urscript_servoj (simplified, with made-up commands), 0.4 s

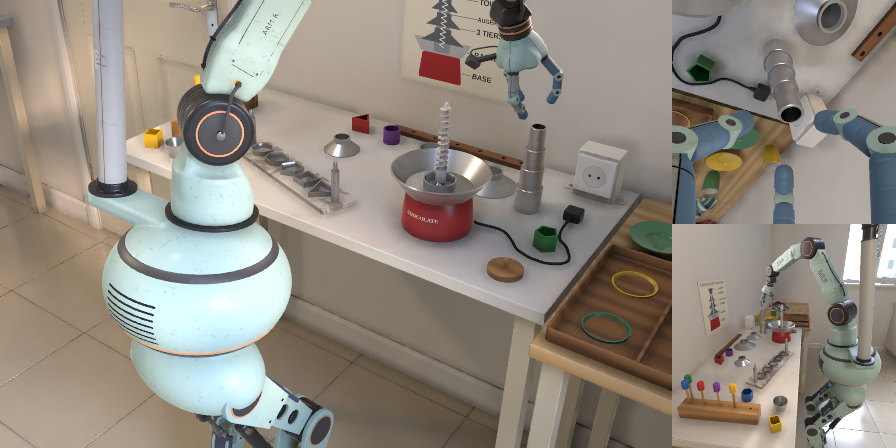R joints 37 20 89 8 44 -40, 477 -356 250, 28 -20 -94, 96 2 28, 58, tips 0 -37 147, 32 18 147, -32 18 147. Torso joints 264. Base. Camera -889 -891 828, 69 51 -52, 59 -80 0
servoj([0.6514, 0.3560, 1.5490, 0.1325, 0.7723, -0.7048])
rq_move(152)
set_thumb([0.000, -0.037, 0.147])
set_index([0.032, 0.018, 0.147])
set_middle([-0.032, 0.018, 0.147])
set_torso([0.264])
set_base([0.000, 0.000, 0.0000])

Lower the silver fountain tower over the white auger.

servoj([0.6418, 0.4695, 1.3808, 0.1195, 0.8749, -0.6844])
set_middle([-0.032, 0.019, 0.147])
